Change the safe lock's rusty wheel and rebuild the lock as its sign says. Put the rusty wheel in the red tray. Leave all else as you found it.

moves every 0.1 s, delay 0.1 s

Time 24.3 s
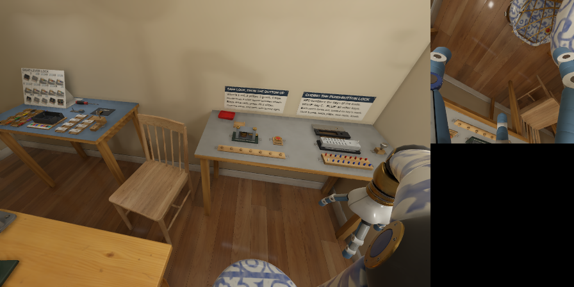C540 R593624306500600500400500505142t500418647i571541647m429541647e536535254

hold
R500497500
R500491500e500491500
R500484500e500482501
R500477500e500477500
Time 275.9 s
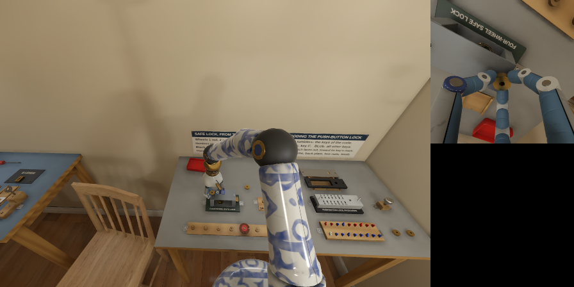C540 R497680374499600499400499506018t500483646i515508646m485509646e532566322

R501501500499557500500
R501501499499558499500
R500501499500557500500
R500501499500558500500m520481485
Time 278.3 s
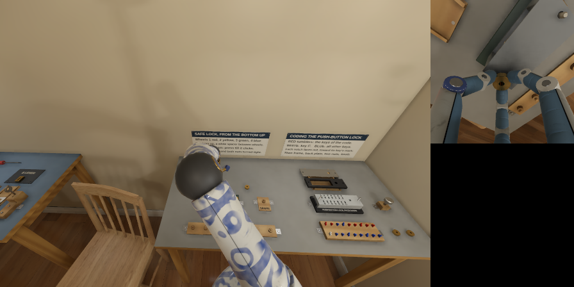C540 R497680374501600499511499401018t500482647i514508646m485508646e491570308

hold
R500500500
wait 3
Rt500518490i484487489m518486488
R500501500t500508497i493495497m507493496
Rt500499500i501500500m499500500
Rt500499500
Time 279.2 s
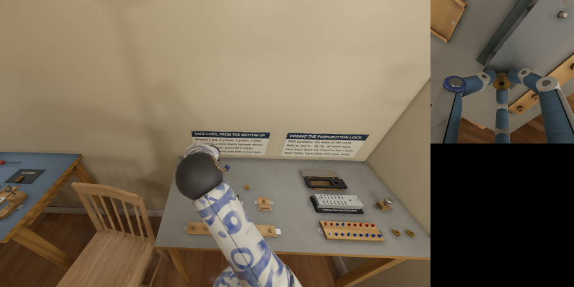C540 R497680374501600500511499401019t500482647i515508646m485509646e491570308

R500502500t500498500i501501500m499501500
Rt500498500i502501500m498501500
Rt500496500i504502500m496502500
Rt500494500i506503500m495503500
Rt500494499i504503500
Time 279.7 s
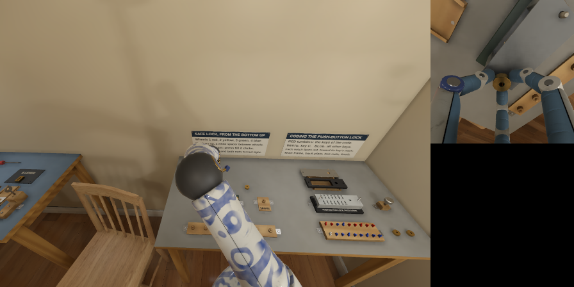C540 R497680374501600499511499401026t500479647i518510646m482510647e491570308

Rt500495499i503502500
Rt500499500
hold
R501499500500499500500t500502500
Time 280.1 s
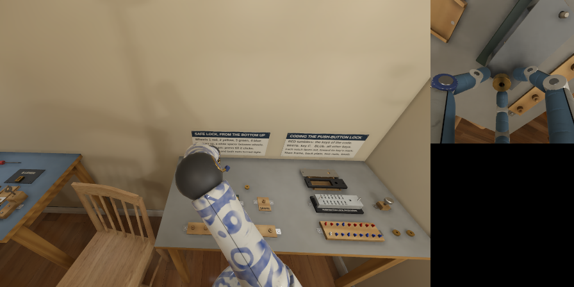C540 R497680374501600499511499401036t500473646i522513646m478513647e491570308

R501498500500490500500t500501500
R500498500500478500500
R500499500500463500500
R500499500501450500500
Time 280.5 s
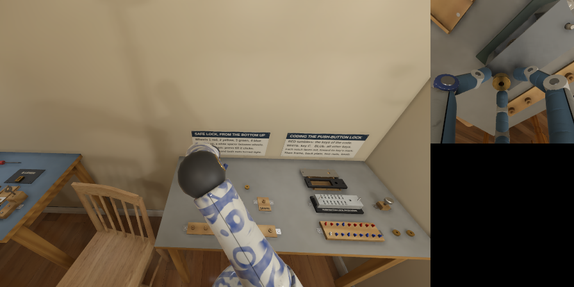C540 R497680374502600500533499406036t500474646i522513646m478513647e492569308

R500499500501444500500
R500499500500442500500
R500499500500441500500
R500499500500442501500
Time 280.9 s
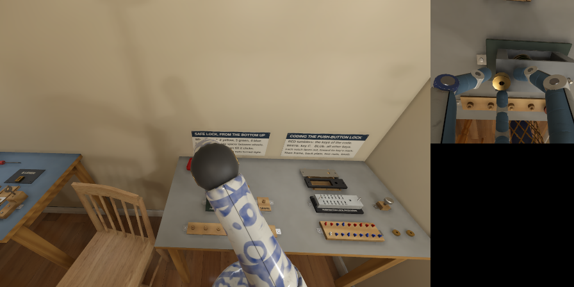C540 R497680374502600501592499461036t500474647i522513646m478513647e499566310

R500499500500442500500
R500500500500441500500
R500500500500442501500
R501499500500442501500
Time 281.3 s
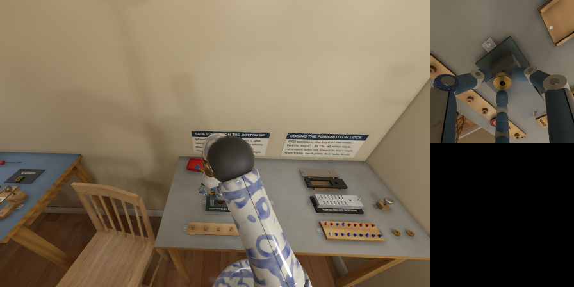C540 R497680374501600501594499534036t500474647i522513646m478513647e507563313

R501499500501443500500
R500500500501441500500
R500500500500442500500
R500499500500442500500
